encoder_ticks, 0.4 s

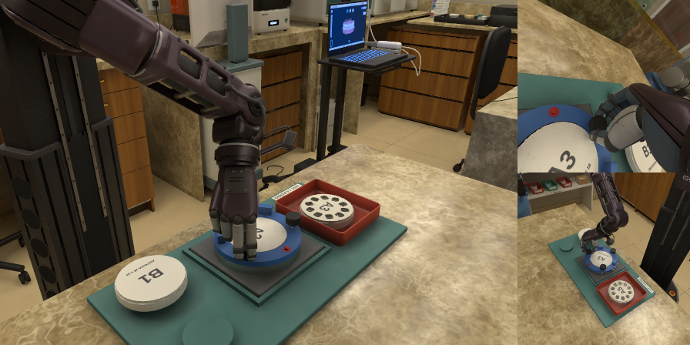R joints 89 37 -126 98 56 -82 142, 496 -241 64, 0 0 -100, 37 -93 0, 15, tips 13 25 104, 21 54 105, 4 50 104, -8 36 47, -18 35 42. Torso joints 770. Base. Camera 700 -678 427, -34 82 -45, 92 39 0
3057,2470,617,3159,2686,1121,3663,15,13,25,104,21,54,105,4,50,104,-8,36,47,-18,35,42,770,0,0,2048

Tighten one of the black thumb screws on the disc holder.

3055,2463,620,3143,2695,1121,3660,0,20,64,81,16,30,94,4,36,97,-9,36,47,-18,35,42,771,0,0,2048
